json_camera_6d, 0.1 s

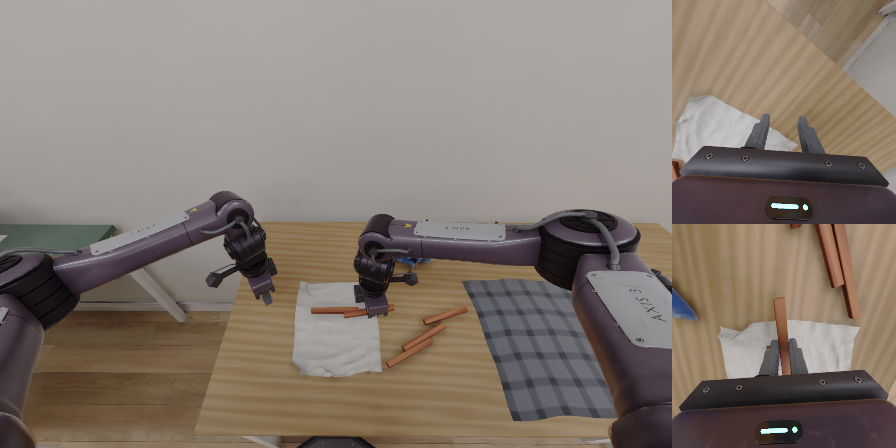R 94 231 682, 5 70 72, 13 71 -70, 13. L -191 185 675, 0 70 71, -51 -61 61, 40. Base. Head 0 45. Camera 1533, 0 -70 -71
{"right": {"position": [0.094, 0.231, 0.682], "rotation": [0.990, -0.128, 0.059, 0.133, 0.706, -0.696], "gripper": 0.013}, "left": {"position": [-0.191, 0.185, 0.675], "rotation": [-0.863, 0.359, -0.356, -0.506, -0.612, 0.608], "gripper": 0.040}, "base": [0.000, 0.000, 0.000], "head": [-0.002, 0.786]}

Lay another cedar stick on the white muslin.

{"right": {"position": [0.048, 0.230, 0.686], "rotation": [0.997, -0.068, 0.033, 0.072, 0.712, -0.699], "gripper": 0.009}, "left": {"position": [-0.191, 0.186, 0.674], "rotation": [-0.861, 0.360, -0.358, -0.508, -0.612, 0.606], "gripper": 0.040}, "base": [0.000, 0.000, 0.000], "head": [-0.001, 0.786]}
